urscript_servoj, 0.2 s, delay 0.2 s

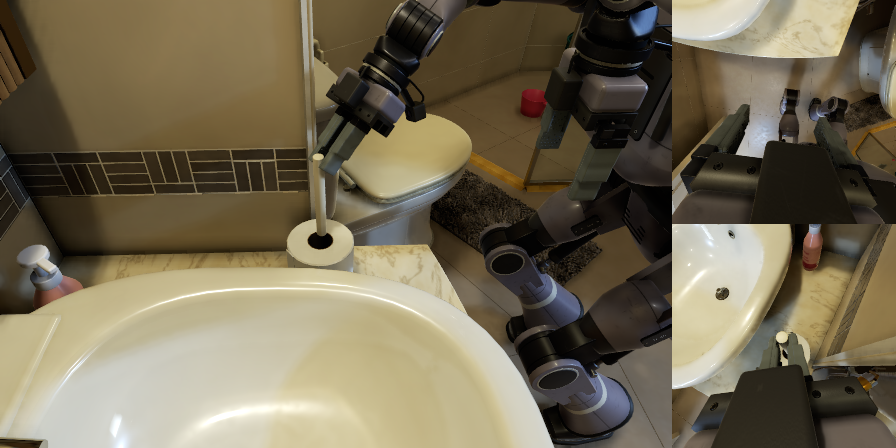R joints 100 -12 -99 50 -100 49 -145, 613 153 249, 58 40 -71, 57 -82 1, 14. L joints -28 129 52 123 127 -85 57, 325 240 300, 0 0 -100, 0 -100 0, 94. Torso joints 215. Camera 616 700 630, -2 -74 -68, -100 3 0
servoj([1.7480, -0.2039, -1.7251, 0.8690, -1.7390, 0.8548, -2.5361]) # right
rq_move(216) # right
servoj([-0.4970, 2.2434, 0.9126, 2.1432, 2.2119, -1.4836, 1.0015]) # left
rq_move(0) # left
set_torso([0.215])

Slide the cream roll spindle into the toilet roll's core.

servoj([1.6633, -0.1900, -1.7861, 0.8944, -1.8211, 0.7530, -2.4607]) # right
rq_move(255) # right
